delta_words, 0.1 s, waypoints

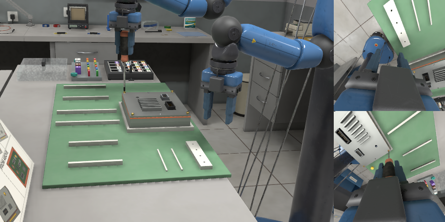R -125 276 1343, -1 100 0, -99 -1 17, 30. L 154 374 1021, 0 100 0, -88 0 48, 50. Base. Camera 1342, 2 34 94, 100 -5 0

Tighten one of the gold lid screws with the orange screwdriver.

R down 5 near 2 tipaway 1 ccw 52 close 29 L right 0 tipaway 0 B500500500
